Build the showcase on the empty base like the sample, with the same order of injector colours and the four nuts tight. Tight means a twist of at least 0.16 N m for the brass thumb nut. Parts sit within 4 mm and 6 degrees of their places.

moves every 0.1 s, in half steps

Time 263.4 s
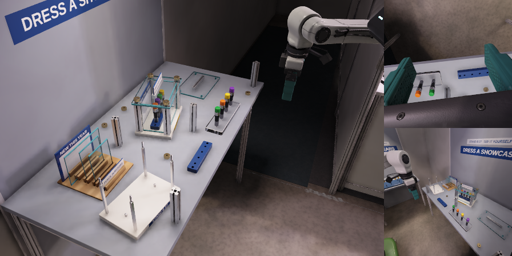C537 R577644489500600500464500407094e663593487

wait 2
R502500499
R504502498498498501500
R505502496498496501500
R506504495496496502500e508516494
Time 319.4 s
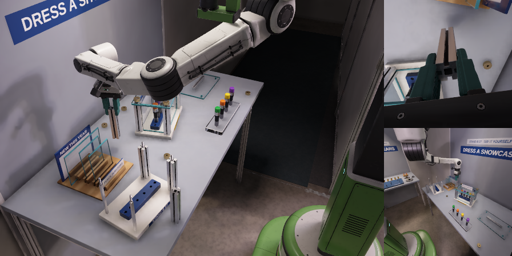C537 R422679505500600500400500509025e476609446

R505408436500510500500e519448442
R507414430500512500500e524454444
R507418426500512500500e529452444
R508426419500514500500
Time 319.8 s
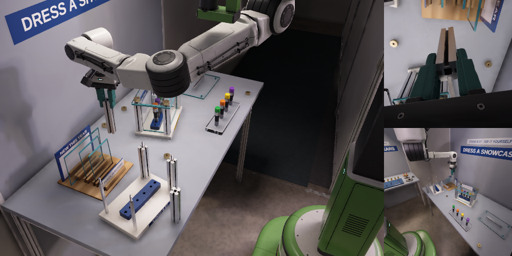C537 R423661490499600500402499518025e481599433

R508436410500514500500
R509450403499516498500
R509460398500516500500
R509468394500516500500
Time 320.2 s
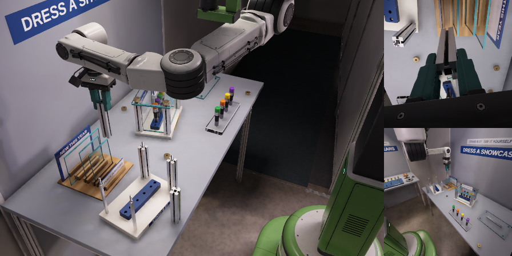C537 R425651469499600500404499529025e491593422

R510476391500518500500
R508476392500518500500
R508476392500518500500
R510476391498518501500
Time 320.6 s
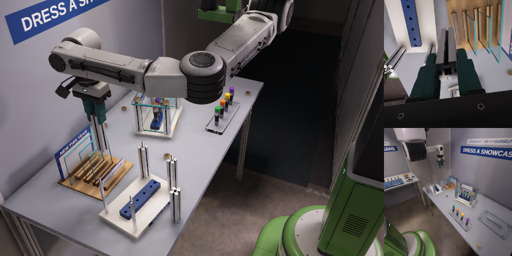C537 R426646446500600501409500542025e501590414

R511478393498518501500
R510482395500516500500e538482477
R509492403500516500500e532488483
R506516433e518504491
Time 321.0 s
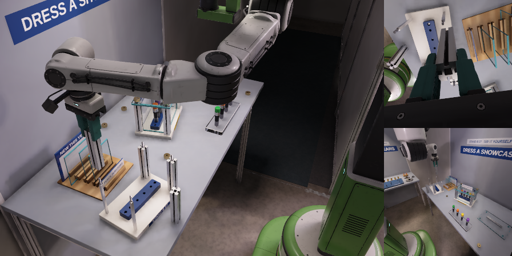C537 R428644424500600501415499552025e509587409

R503538470500506500500e508520498
R500532491e504514500
hold
hold
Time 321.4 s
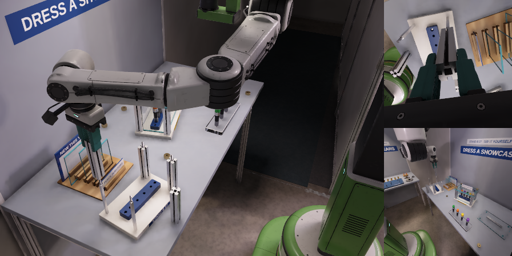C537 R428649422500600501416499554025e510590408

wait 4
R501498502
hold
hold
hold
R500500500
R500504500498498501500
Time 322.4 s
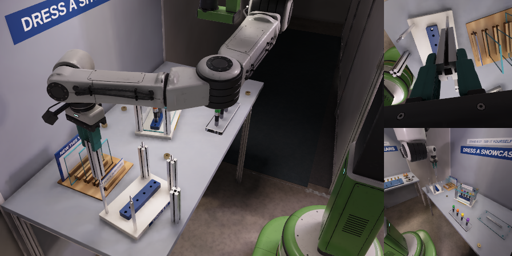C537 R428649422500600501415499553025e510590408

R500508500
R500508500
R500506500
R500506500
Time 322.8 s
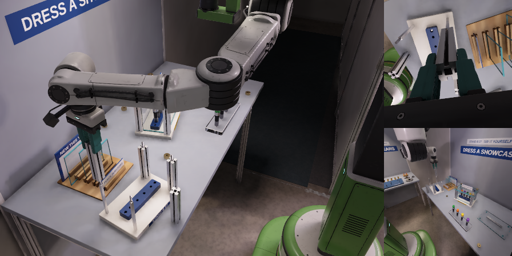C537 R428651422499600500415500553025e510591409

R502508499
R502508499
R500504500
hold
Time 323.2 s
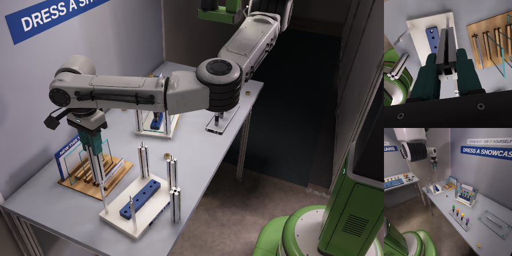C537 R428653422499600500415500553025e510592409

R501500502
hold
hold
R500522500
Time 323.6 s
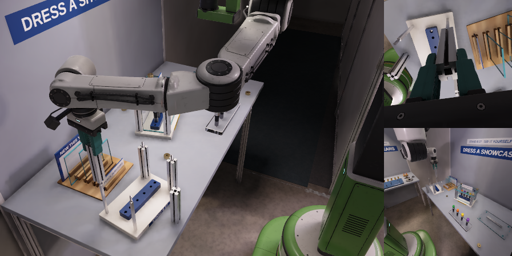C537 R428653422499600500415499553025e510592409

R500548500
R500570500
R502580499
R502586499e499540512
